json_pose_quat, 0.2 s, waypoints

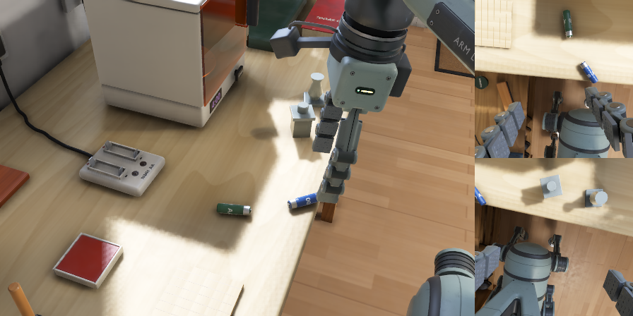R 475 -80 1079, 0 0 -100, 0 -100 0, 116. L 487 175 1029, 11 4 -99, 30 -95 -1, 76. Camera 440 620 1433, 25 -70 -67, -94 -35 1
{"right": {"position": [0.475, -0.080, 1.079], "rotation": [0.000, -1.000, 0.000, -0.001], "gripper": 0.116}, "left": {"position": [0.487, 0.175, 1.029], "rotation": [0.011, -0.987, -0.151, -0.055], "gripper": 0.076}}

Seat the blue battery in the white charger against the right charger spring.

{"left": {"position": [0.497, 0.156, 1.006], "rotation": [0.019, -0.971, -0.224, -0.086], "gripper": 0.036}}
